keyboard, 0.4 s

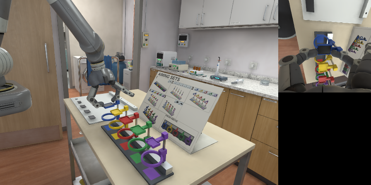R -136 290 752, 20 97 12, 81 -24 53, 39, tips 0 -32 158, 30 124 158, 0 30 160, -30 121 160. Base. Camera 431, 1 29 96, 100 -5 0

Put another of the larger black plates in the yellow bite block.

> a22 r21 w27 j1 x6 thumb 0 3 0 middle 0 -3 0
